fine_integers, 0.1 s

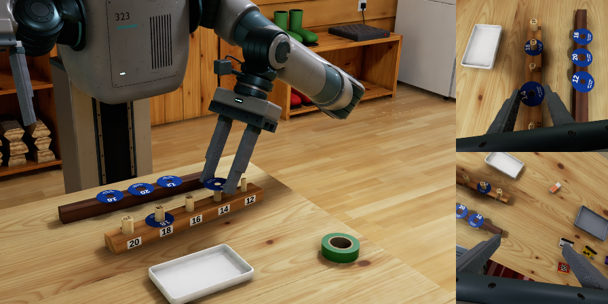R 399 -452 204, 43 -6 -90, 19 -97 15, 128. L 559 -115 59, 7 -48 -87, -99 -14 0, 49. Camera 1315 -697 534, -72 57 -40, 62 78 1
39853,-45181,20354,29427,3351,6530,12800,55888,-11549,5918,20842,-18096,5387,4859

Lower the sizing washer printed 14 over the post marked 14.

39845,-45190,20349,29409,3351,6545,12800,55913,-11513,5651,20848,-18113,5407,4051
